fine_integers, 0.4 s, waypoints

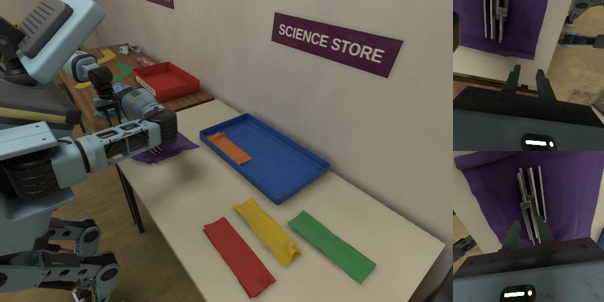R 453 92 51, 16 0 -99, 99 0 16, 32. L 388 223 96, -1 -15 -99, -100 6 0, 32. Base. Camera 105 -842 714, 53 58 -62, 75 -66 2
45281,9171,5145,21406,21415,1722,3241,38768,22310,9615,20708,-22077,1484,3246,0,0,0

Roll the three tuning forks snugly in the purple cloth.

43475,6105,7346,21896,21876,1177,3241,38267,21639,8332,21018,-22107,1212,3246,-2,-4,0
